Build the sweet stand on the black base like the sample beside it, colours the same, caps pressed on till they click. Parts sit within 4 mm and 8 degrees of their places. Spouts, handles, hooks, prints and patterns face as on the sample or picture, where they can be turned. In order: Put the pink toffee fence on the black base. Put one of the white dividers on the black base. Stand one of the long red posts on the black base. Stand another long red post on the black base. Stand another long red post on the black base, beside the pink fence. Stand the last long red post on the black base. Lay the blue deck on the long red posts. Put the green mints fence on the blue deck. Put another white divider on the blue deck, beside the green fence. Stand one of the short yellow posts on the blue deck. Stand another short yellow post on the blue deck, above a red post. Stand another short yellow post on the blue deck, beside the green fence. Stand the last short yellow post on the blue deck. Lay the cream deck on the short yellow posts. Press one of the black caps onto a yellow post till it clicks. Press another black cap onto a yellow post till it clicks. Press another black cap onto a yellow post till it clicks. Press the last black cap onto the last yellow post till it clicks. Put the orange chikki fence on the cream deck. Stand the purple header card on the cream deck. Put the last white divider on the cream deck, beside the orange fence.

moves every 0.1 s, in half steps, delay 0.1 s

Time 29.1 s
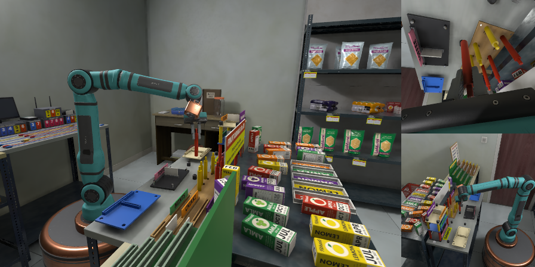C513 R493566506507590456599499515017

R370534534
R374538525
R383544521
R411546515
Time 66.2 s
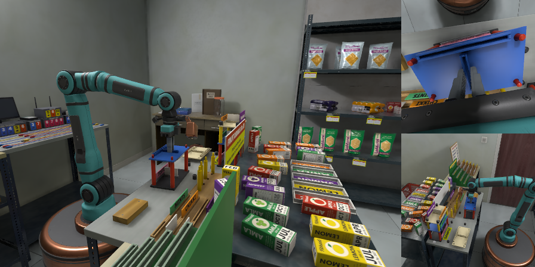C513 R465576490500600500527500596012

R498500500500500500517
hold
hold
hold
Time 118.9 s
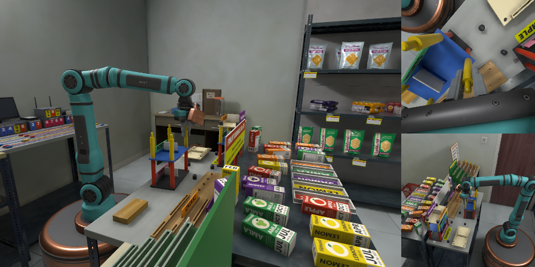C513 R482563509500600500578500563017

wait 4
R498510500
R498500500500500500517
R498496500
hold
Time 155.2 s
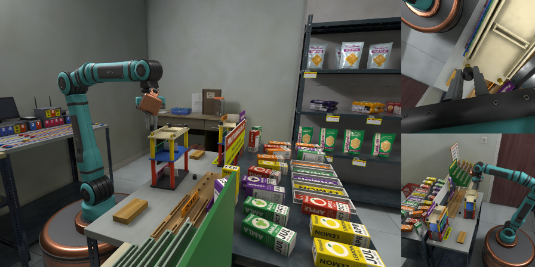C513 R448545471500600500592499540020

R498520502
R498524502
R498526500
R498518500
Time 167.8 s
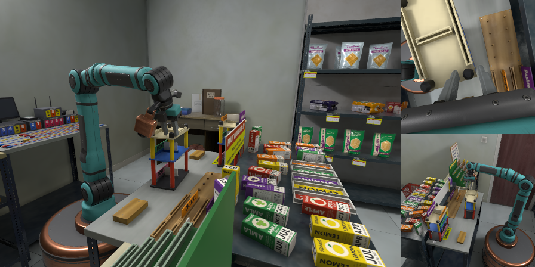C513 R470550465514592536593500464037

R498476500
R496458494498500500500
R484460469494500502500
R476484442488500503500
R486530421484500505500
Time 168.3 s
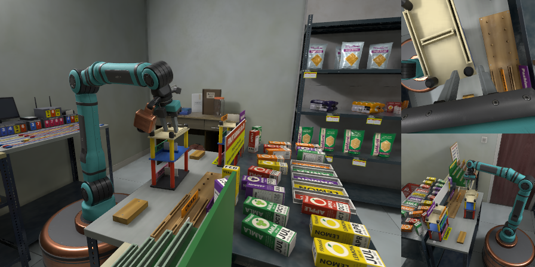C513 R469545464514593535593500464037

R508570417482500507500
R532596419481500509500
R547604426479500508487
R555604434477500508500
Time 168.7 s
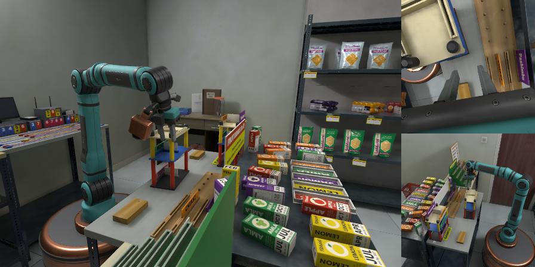C513 R469554450510596526593500464037

R562604437477500508500
R566604439479500508500
R566604443479500508500
R562602447478500506500
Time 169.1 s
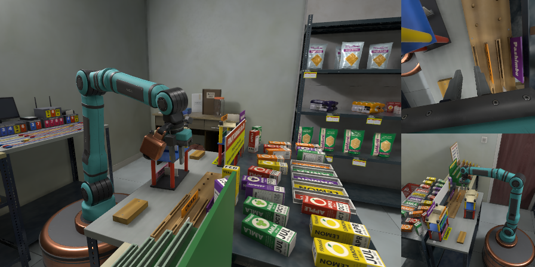C513 R480573438505599513593500464024

R555598454480500505500
R542582465484500503500
R524562478490500503500
R509534489
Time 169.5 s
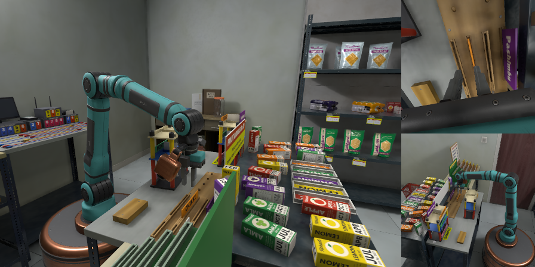C513 R490590429501600502593500464024

R502514498
hold
hold
hold
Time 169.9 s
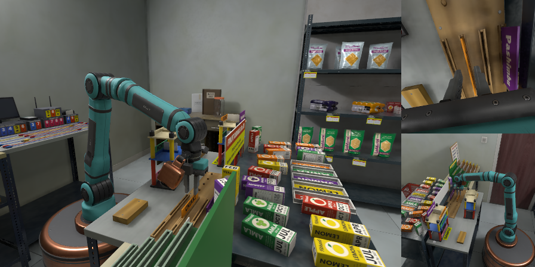C513 R491595428500600500593500464024

R498520500
R498540500
R498554500
R498548500
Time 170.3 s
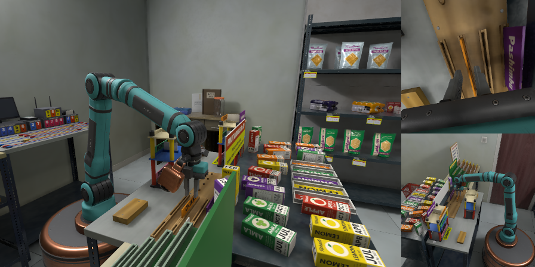C513 R492599428500600500593500464024

R498530500
R498512500
hold
R498498502500500500476
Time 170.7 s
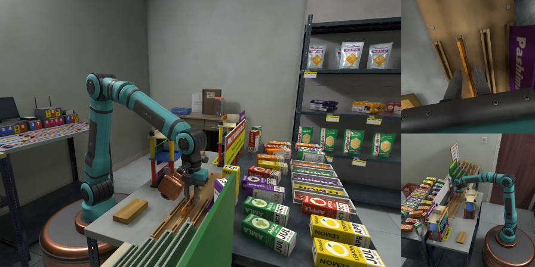C513 R492605428500600500593500464024

hold
hold
hold
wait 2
R498476500
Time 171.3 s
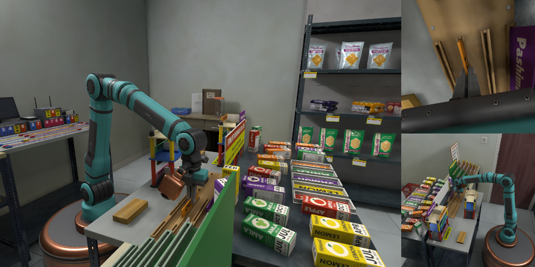C513 R492605428500600500593500464002

R498452500
R498420500
R496398500
R498378500500498500500
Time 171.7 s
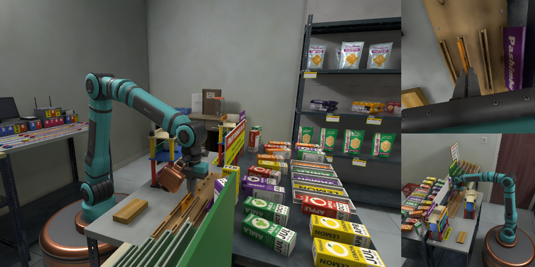C513 R492596428500600500593500464002

R498366500
R498360500500496500500
R496360500
R496360504500496500500
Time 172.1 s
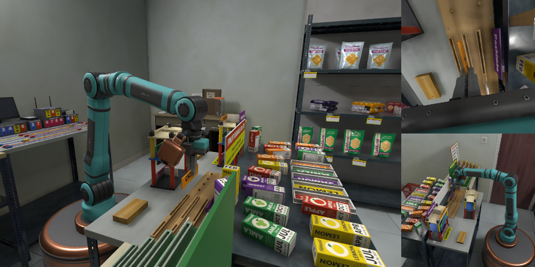C513 R492574428500600500594500465002

R493362511
R482366527500496500500
R472376548
R455398574500496500500
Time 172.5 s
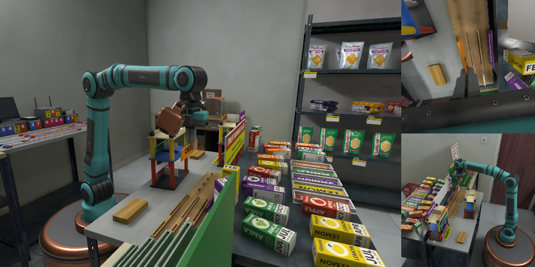C513 R490550431500600500594500467002

R445422594
R436450607
R432468615502496500500
R431480619
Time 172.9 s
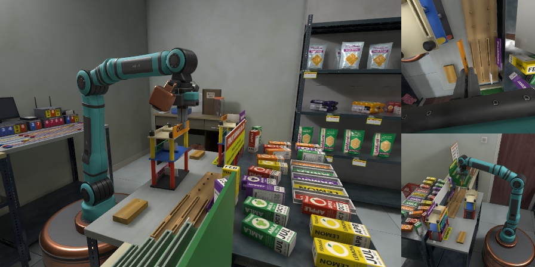C513 R481538447500600499595500468002

R429484620502496500500
R429484620
R429486620500496500500
R431488621
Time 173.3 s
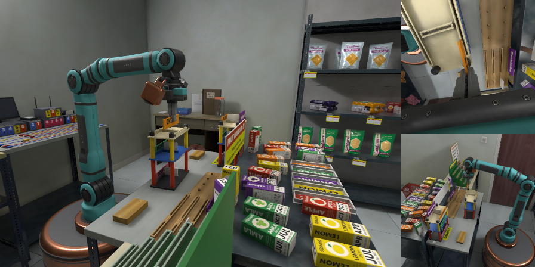C513 R470535468500600500595500470002

R431494619500496500500
R434508613
R439524603502498500500
R455538576502498500500
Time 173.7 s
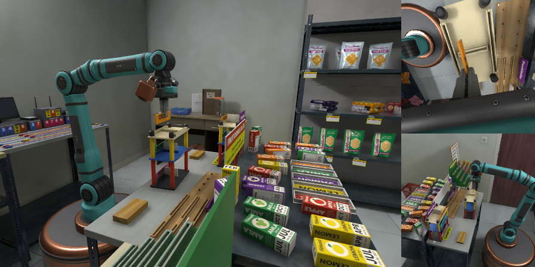C513 R458535488500600499596500472002

R473542544
R489532519
hold
hold
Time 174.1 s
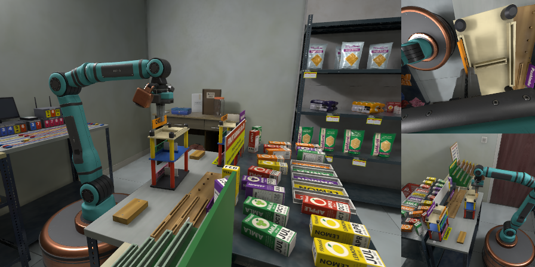C513 R454542496500600500596500473002

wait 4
R498500502
hold
hold
hold
R498504500
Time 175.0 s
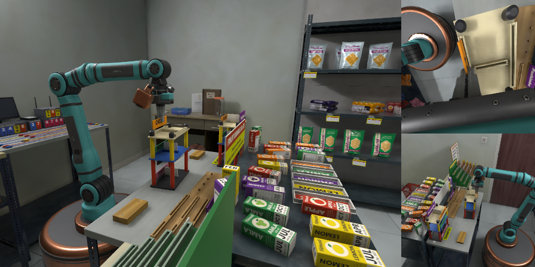C513 R454542496500600500596500473002

R498510500
R498516500
R498518502
R498520502
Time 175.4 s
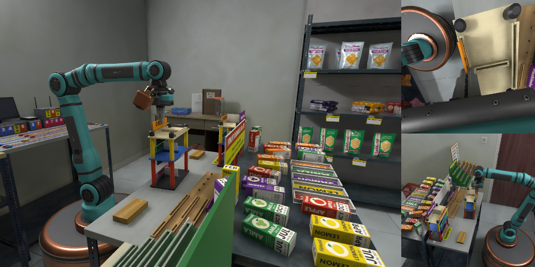C513 R454544496500600500596500473002

R498520502
R498514500
hold
hold
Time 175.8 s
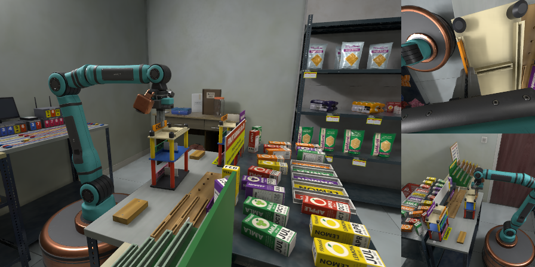C513 R454548496500600500596500473002

hold
R498498502500500500517
hold
hold
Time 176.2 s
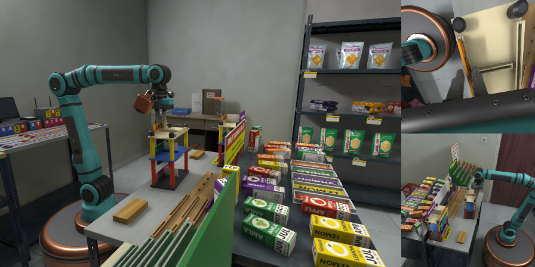C513 R454548496500600500596500473019

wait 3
R498476500
R502454498
R519434485
R542432467
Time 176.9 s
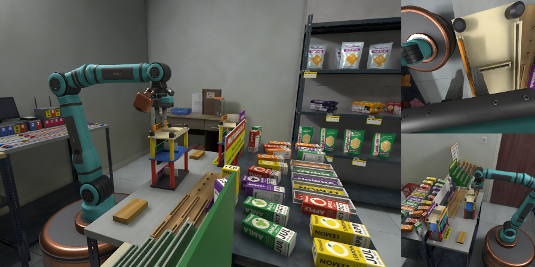C513 R454545496500600500596500473019

R570460447
R587494431
R599526422498502496500
R598540418495502490500
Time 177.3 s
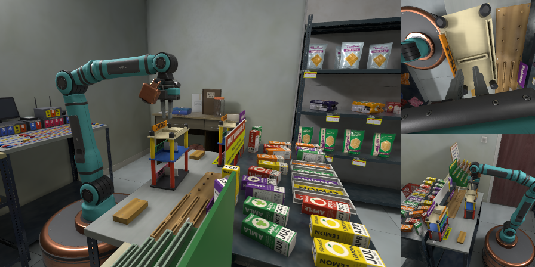C513 R464537488500600500596500473019

R594546415495504484500
R590546411495504480500
R587546405494506478500
R583546400492506479495
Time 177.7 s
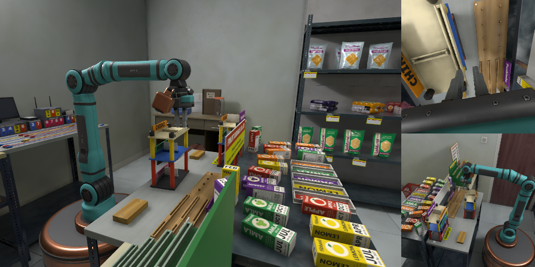C513 R481545473507600498596493471019

R576546396492506479500
R572546392492506479500
R566544389492506479500
R560544385492506479500
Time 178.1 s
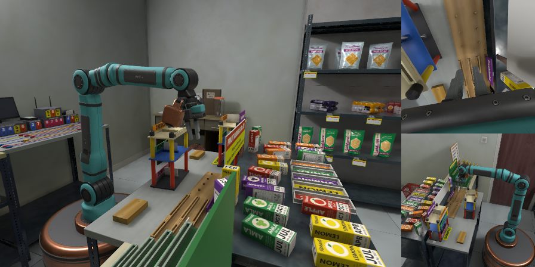C513 R495553455518598494593481469015

R554548384490506479500
R548554388493506481500
R540570397493504486500
R534586411495502492500
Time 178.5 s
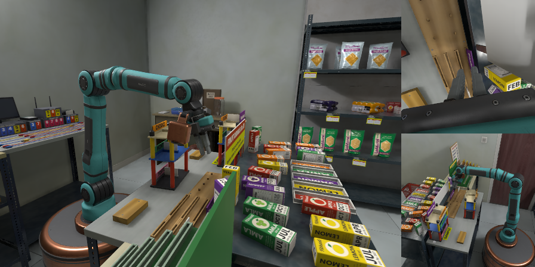C513 R506562435530595489589469467014

R525602434
R515606455
R506590475
R501568490
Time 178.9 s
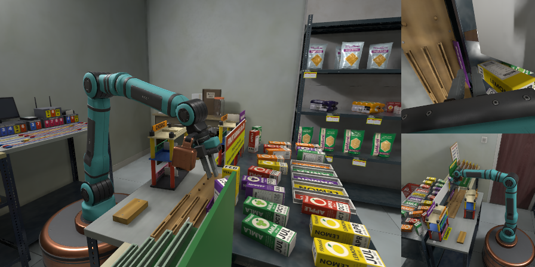C513 R511579422532594488588465467014

R498536496
R496514500
R498500500500500498500
hold
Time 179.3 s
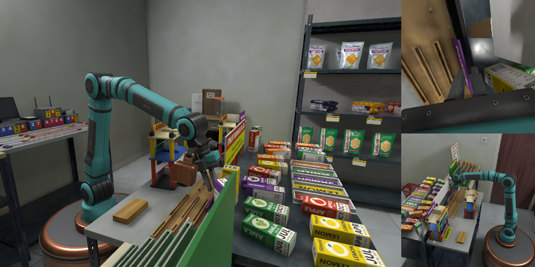C513 R511588420532594487588465467014

hold
R498516500
R498534500
R498544500
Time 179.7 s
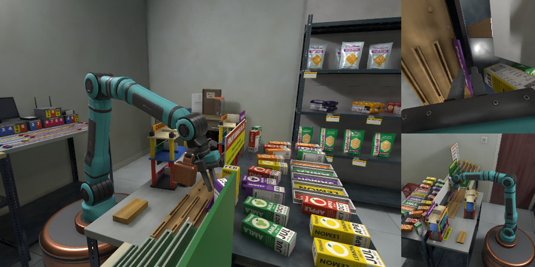C513 R511589420533593487587465467014

R496540502
R496524502
hold
hold
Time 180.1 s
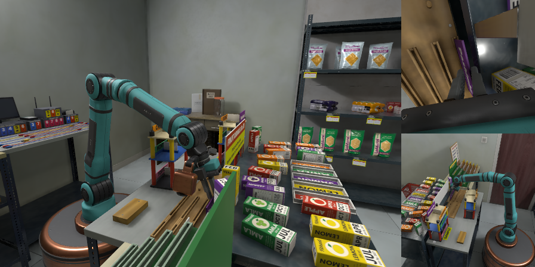C513 R511596420533594487587465467014

R498498500500500500486
hold
hold
hold
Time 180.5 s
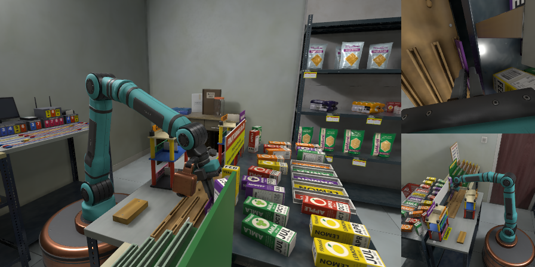C513 R511596421533594488588465467006

hold
hold
R504476498
R502454500
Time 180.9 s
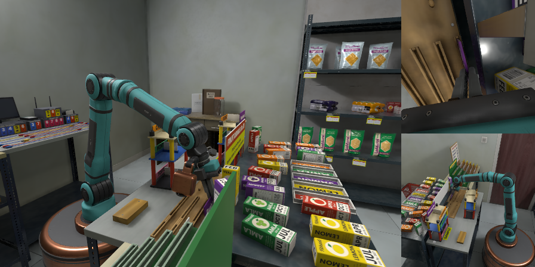C513 R511596421531594488588467466005

R491426513498500496500
R476412528500498498500
R452404550502498504500
R436400563503496508500
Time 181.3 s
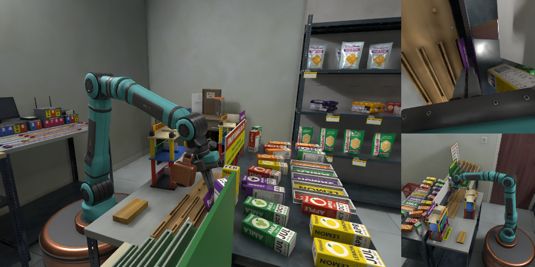C513 R510587422531594488588467466002

R429402573503496512500
R428404578505496514500
R430408581505496514500
R434408583505496514500
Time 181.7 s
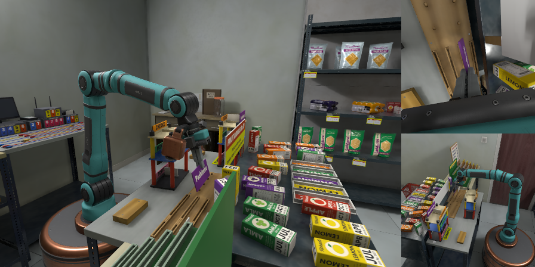C513 R499570434526596490590472468002

R440408589505496514500
R445406590505496516500
R451406594505496516500
R457406597505496514500
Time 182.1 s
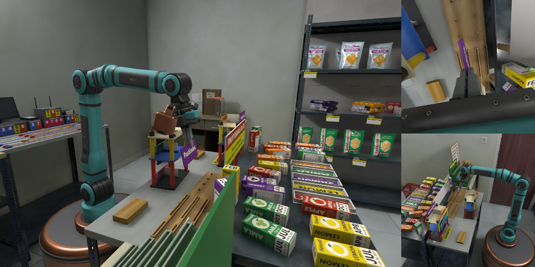C513 R488555449519598493593480469002

R463408601507496514500
R468408603505496514500
R474408604505496514500
R480416606505496514500
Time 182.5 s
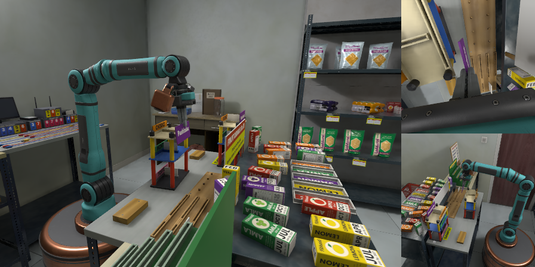C513 R482539466511599496595489471002

R482446608505496514500
R485484599505498514500
R489518573505498510500
R493536541
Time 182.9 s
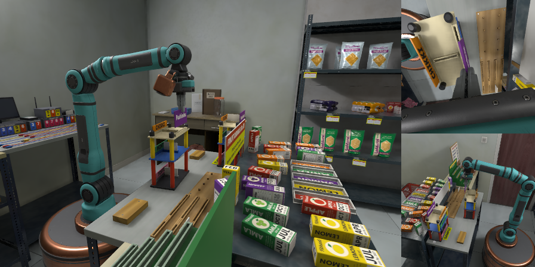C513 R479529485503600498596497473002

R495532514
R496516504
hold
hold
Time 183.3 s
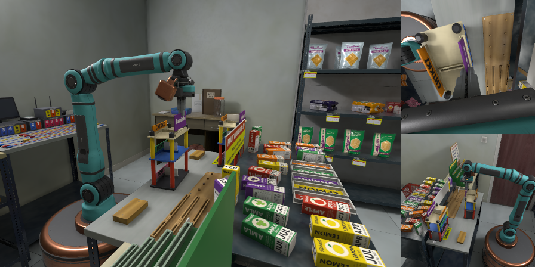C513 R478534490500600500596500473002

R498504500
R498510500502500500500
R498516500
R498516500
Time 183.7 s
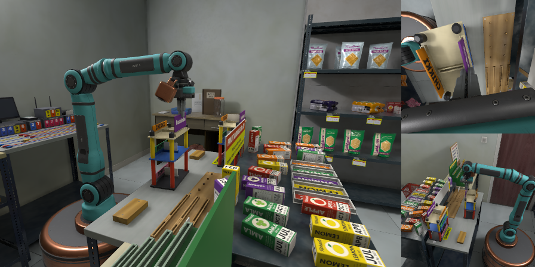C513 R478535490500600501596500473002

R498518502
R498518502
R496514500
R496506500
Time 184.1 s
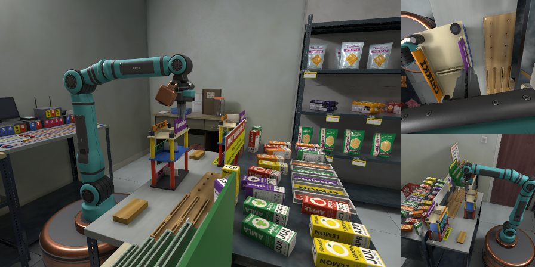C513 R478539490500600501596500473002

hold
hold
hold
R498500500502500500517
hold
